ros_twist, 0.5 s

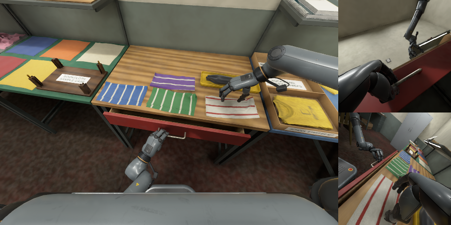R 527 -296 842, 0 1 -100, 17 99 1, 60, tips 17 9 123, 27 85 125, 6 85 125, -13 40 67. L 411 17 697, 77 -53 -36, -30 21 -93, 0, tips 17 -39 121, 24 -54 122, 6 -49 118, -14 -43 56. Base. Head 0 55. Camera 124 0 1305, 57 0 -82, 0 -100 0

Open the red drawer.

right_twist: {linear: {x: 0.000, y: 0.000, z: 0.000}, angular: {x: 0.00, y: 0.00, z: 0.00}}
right_gripper: {position: 0.060}
right_thumb: {thumb_x: 0.000, thumb_y: 0.000, thumb_z: 0.000}
right_index: {index_x: 0.000, index_y: 0.000, index_z: 0.000}
right_middle: {middle_x: 0.000, middle_y: 0.000, middle_z: 0.000}
right_ring: {ring_x: 0.000, ring_y: 0.000, ring_z: 0.000}
left_twist: {linear: {x: -0.094, y: 0.015, z: -0.002}, angular: {x: 0.00, y: 0.00, z: 0.00}}
left_gripper: {position: 0.000}
left_thumb: {thumb_x: 0.000, thumb_y: 0.000, thumb_z: 0.000}
left_index: {index_x: 0.000, index_y: 0.000, index_z: 0.000}
left_middle: {middle_x: 0.000, middle_y: 0.000, middle_z: 0.000}
left_ring: {ring_x: 0.000, ring_y: 0.000, ring_z: 0.000}
cmd_vel: {linear: {x: 0.000, y: 0.000}, angular: {z: 0.000}}
head: {pan: 0.00, tilt: 0.00}
